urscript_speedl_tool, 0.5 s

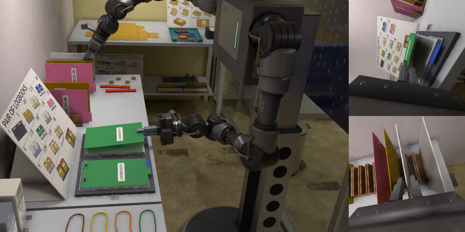R -400 619 1753, -56 82 -7, -13 0 99, 20. L -92 704 1233, -98 9 -15, 9 100 1, 1. Base. Camera 1616, 2 46 89, 100 -5 0

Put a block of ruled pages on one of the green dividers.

speedl(in_tool([-0.001, 0.000, 0.003, 0.00, -0.01, 0.00]), a=5) # right
rq_move(255) # right
speedl(in_tool([0.000, 0.022, 0.001, 0.00, 0.00, 0.00]), a=5) # left
rq_move(255) # left
set_base([0.000, 0.000, 0.000])
